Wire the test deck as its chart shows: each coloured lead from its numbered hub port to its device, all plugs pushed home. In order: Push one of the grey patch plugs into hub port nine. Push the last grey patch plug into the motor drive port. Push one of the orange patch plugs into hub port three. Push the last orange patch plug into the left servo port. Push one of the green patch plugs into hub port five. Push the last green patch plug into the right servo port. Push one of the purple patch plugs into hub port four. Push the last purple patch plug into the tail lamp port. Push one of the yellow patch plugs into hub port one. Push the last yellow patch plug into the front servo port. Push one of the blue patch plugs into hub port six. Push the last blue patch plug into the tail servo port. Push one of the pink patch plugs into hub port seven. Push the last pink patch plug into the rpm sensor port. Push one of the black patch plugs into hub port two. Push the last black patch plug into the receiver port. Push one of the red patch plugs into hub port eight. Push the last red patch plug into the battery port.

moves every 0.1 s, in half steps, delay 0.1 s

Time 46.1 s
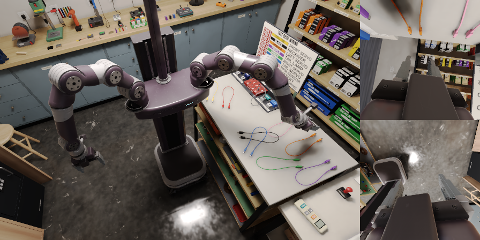C551 R376718354500600500406500465094e397600380 L668716403579557522474499597046e582629416

L552572505499474502500
L533568503498484503500
L516554502496492502500
L504536501
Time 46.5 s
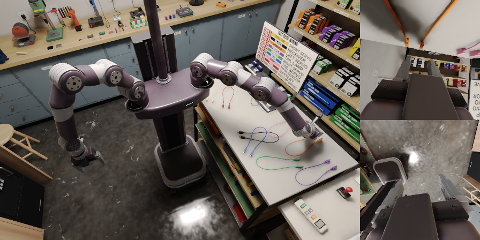C551 R376718354500600500406500465094e397600380 L678731404573559535457499590046e587657414

L502516501
hold
L499500502
hold
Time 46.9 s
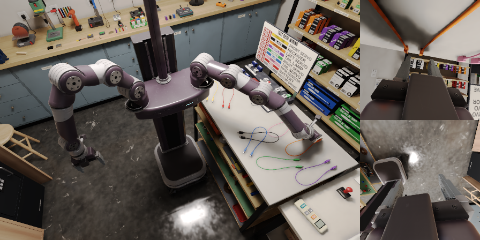C551 R376718354500600500406500465094e397600380 L678735404573559535457500590046e587664414

L499500502500502500478
L500502503
L500506503500502500500
L500508503
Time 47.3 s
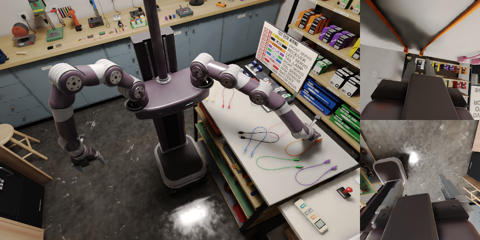C551 R376718354500600500406500465094e397600380 L679736404573559534458500591024e587664415

L500508503
L499508502
L499510502
L499510502
